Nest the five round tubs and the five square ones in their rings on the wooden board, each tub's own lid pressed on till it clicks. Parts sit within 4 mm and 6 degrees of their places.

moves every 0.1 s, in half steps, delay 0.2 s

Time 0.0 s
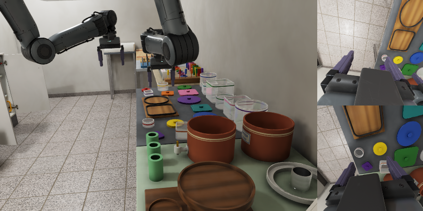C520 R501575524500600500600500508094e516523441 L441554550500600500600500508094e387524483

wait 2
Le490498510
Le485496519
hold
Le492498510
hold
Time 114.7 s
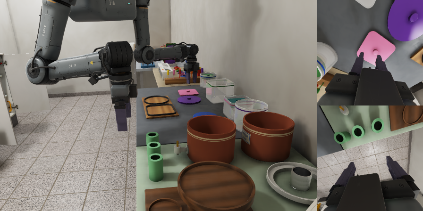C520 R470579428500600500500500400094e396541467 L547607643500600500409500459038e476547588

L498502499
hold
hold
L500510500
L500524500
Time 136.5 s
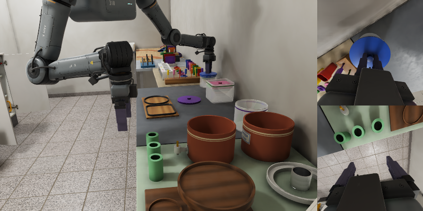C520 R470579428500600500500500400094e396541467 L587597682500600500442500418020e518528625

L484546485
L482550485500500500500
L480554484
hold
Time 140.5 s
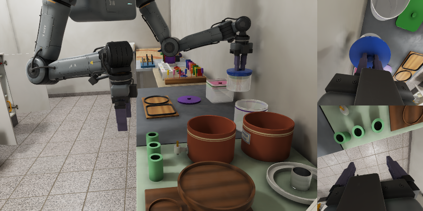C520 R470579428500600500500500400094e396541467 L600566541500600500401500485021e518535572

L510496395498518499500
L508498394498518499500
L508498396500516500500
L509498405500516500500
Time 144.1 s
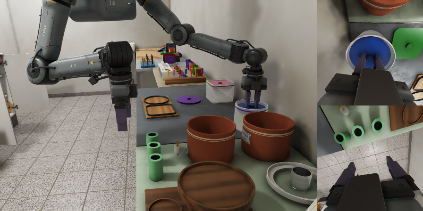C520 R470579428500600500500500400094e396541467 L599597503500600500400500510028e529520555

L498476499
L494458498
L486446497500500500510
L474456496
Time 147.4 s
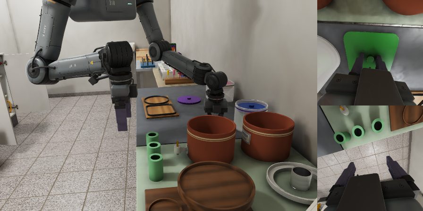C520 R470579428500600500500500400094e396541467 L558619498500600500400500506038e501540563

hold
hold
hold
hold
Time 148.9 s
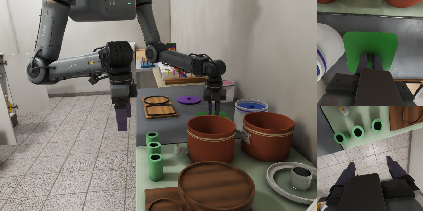C520 R470579428500600500500500400094e396541467 L558606508500600500400500506020e494544573

L503466600502498501500
L505466598
L510468598
L513468599500498500500
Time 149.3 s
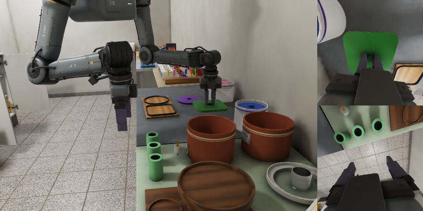C520 R470579428500600501500501400094e396541467 L558597533500600500400500505020e484547583

L516466598
L519466597
L525468597
L528468596502498501500
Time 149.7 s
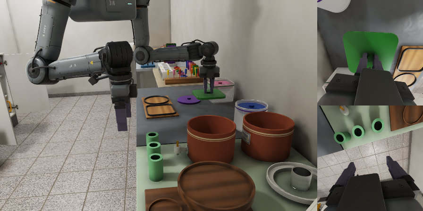C520 R470579428500600500500500400094e396541467 L562590555500600499400500504020e478547585

L532472596
L535476595
L539478594500498500500
L540480590
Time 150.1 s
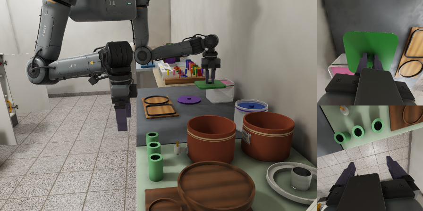C520 R470579428500600500500500400094e396541467 L569584577500600499400500503020e480547584

L535484576
L530492561
L528506551
L527516547503498499500
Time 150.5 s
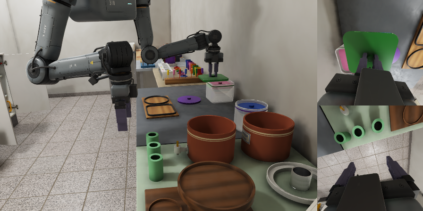C520 R470579428500600500500500400094e396541467 L576581591500600499400500502020e488546585

L521516536
L514510525
hold
L501502503
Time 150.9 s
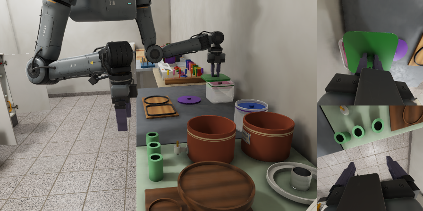C520 R470579428500600500500500400094e396541467 L581584599500600500400500501020e493546587

hold
hold
L509502505
L518506513
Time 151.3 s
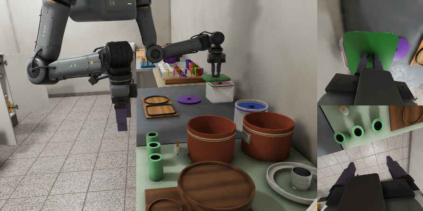C520 R470579428500600500500500400094e396541467 L581585600500600500400500501020e493546588

L532510523
L539512526
L531514520
L517518513
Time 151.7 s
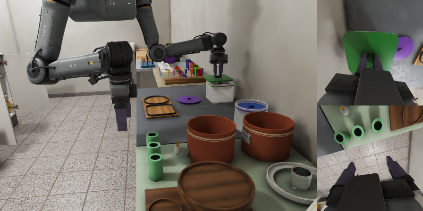C520 R470579428500600500500500400094e396541467 L588587605500600500400500501020e499545590

L505522504
L500522500
L498524499
L496528500
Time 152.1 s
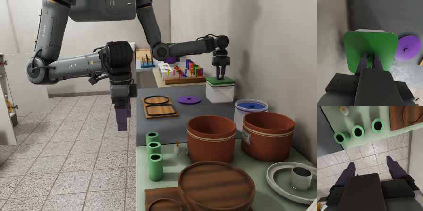C520 R470579428500600500500500400094e396541467 L589591606500600500400500501020e500544591

L492532499
L488540498
L488540498
L488542498
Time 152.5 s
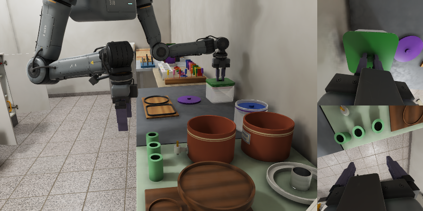C520 R471579428500600500500500400094e396541467 L589593606500600500400500501021e499544591

L488544498
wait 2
L490532498
L494520500
L497506501
L500488500
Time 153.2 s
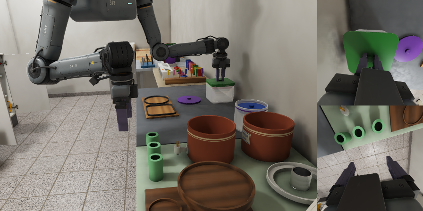C520 R471579428500600500499500400094e396542467 L589593606500600500400500501021e500544591

L500466500
L504448501
L504454501
L502464501
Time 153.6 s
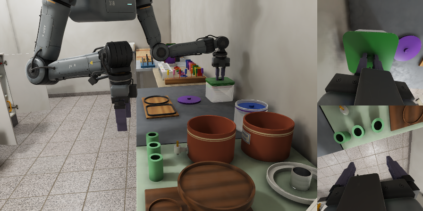C520 R470578428500600500500500400094e396541467 L589587606500600500400500501021e501544591

L500480500
hold
hold
L500498500 B499499500
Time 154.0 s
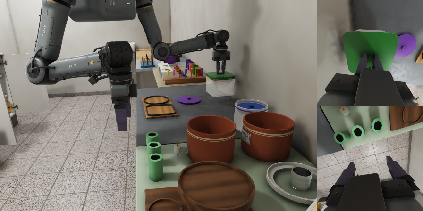C520 R470579428500600500500500400094e396541467 L589583606500600500400500501021e502544590

B493494500
B482486500
B471477500
B463470500
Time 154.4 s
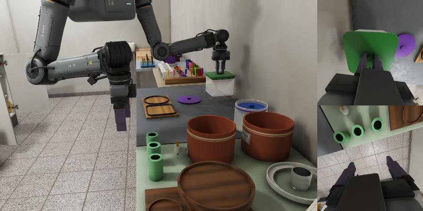C520 R465579427500600500500500400094e391541466 L583582604500600500400500501021e497544589

B459466501
B459466501
B463470500
B471477500
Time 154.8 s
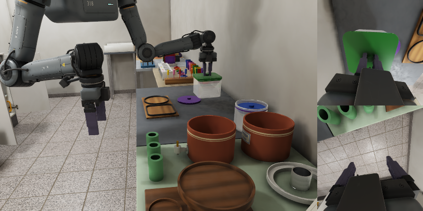C520 R441579421500600500500500400094e370541460 L560583599500600500400500501021e475544584

B483486500
hold
hold
hold
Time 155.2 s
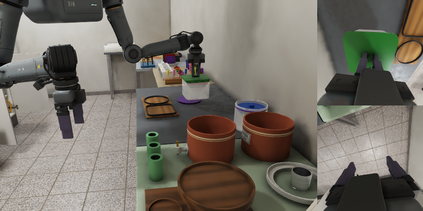C520 R432579419500600500500500400094e359541458 L551583596500600500400500501021e464544581

hold
hold
hold
hold
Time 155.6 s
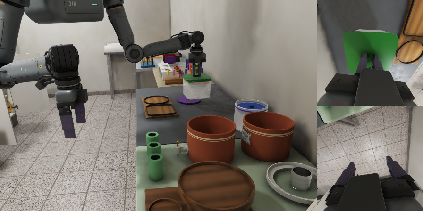C520 R434579419500600500500500400094e359541458 L552583597500600500400500501021e465544581

hold
hold
hold
L502496490
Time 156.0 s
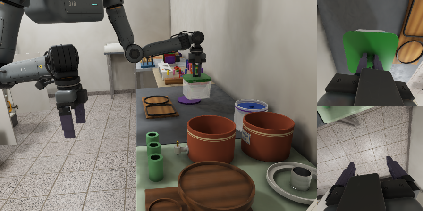C520 R434579419500600500500500400094e359541458 L552583597500600500400500501021e465544581

L500496477
L498496454
L493496433
L485494417
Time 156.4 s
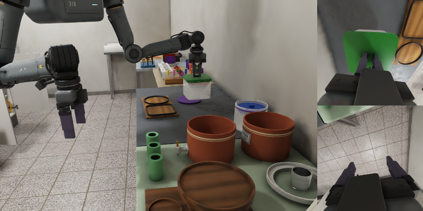C520 R434579419500600500500500400094e359541458 L552582591500600500400500501021e464544580

L472492410
L459494411
L448494418
L436494426
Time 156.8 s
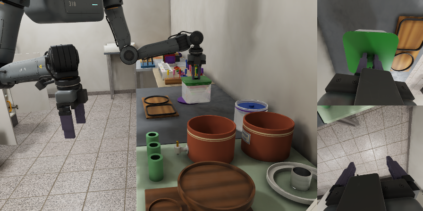C520 R434579419500600500500500400094e359541457 L545581570500600501400500501021e458545576

L426492435
L417494449
L410494461
L405494474
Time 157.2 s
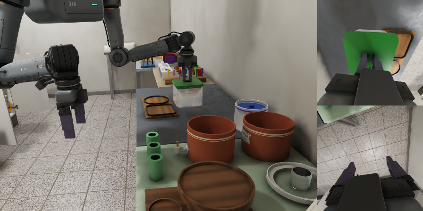C520 R434579419500600500500500400094e359541457 L530580557501600501400500501021e444547575

L404498487
L415508497
L430516505
L454516508
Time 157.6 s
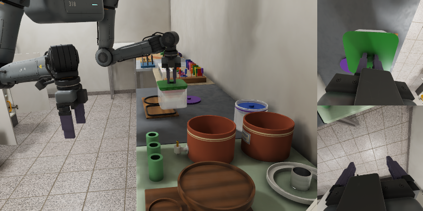C520 R434579419500600500500500400094e359541458 L507581554500600500400500501021e425546579

L474510507
L490502503
L497498501500498500500
hold
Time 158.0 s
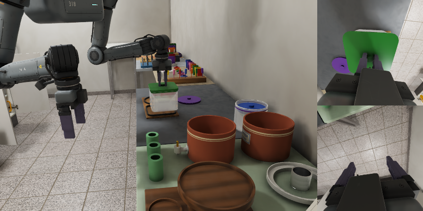C520 R434579419500600500500500400094e359541458 L502583555500600500400500501021e418544582

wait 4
L502498501
hold
hold
hold
L496500505
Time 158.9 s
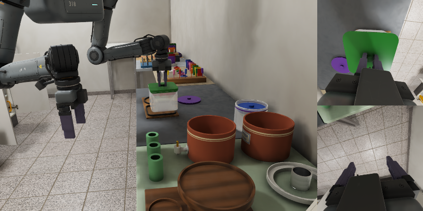C520 R434579419500600500500500400094e359541458 L502583555500600500400500500021e418544582

L491502514
L485506522
L483510523
L485516516
L493518508
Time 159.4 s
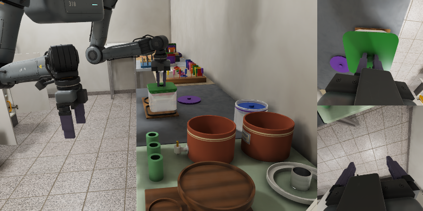C520 R434579419500600500500500400094e359541458 L500585558500600500400500500021e413543583

L499516502
L502512501
L500506500
L500502500500500500510
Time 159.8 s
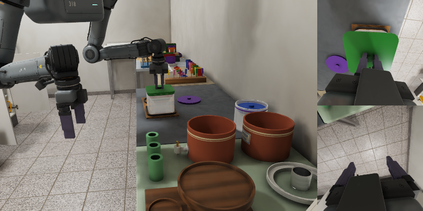C520 R434579419500600500500500400094e359541458 L498590560500600500400500500021e412542584

L500500500500500500506
hold
hold
hold
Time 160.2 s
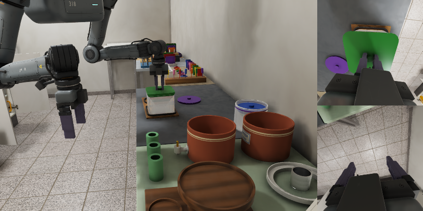C520 R434579419500600500500500400094e359541458 L498590560500600500400500500030e412542584

hold
hold
hold
L500488500
L504476500
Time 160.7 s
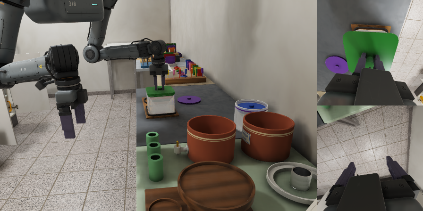C520 R434579419500600500500500400094e359541458 L498590560500600500400500500027e412542584

L518464498500498500500
L534462496500496500511
L561478498500496500500
L582498504500494500500
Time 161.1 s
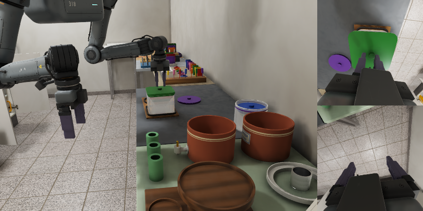C520 R434579419500600500500500400094e359541458 L504582560500600500400500499027e416544581

L595510515500492500500
L598516529500490500500
L589518543500490500500
L578520553500490500500
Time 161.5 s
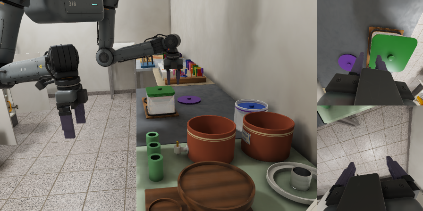C520 R434579419500600500500500400094e359541458 L522584563500600500400500493038e435547577

L568528563501492498500
L562536573501492498500
L549538583501492498500
L538538590501492498500
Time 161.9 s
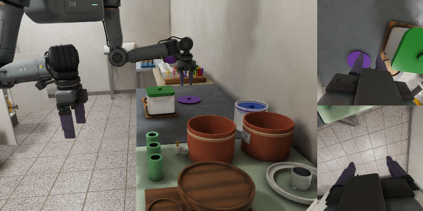C520 R434579419500600500500500400094e359541458 L538591577500600500401500486038e449547577

L521538591500492500500
L509538589500492500500
L502542574503492499500
L499544553503494499500
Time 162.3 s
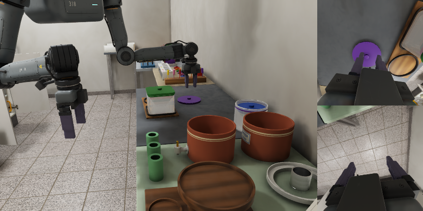C520 R434579419500600500500500400094e359541458 L544599596500600499402499480038e455546581

L495538530
L497528514
L500514506
L499504502
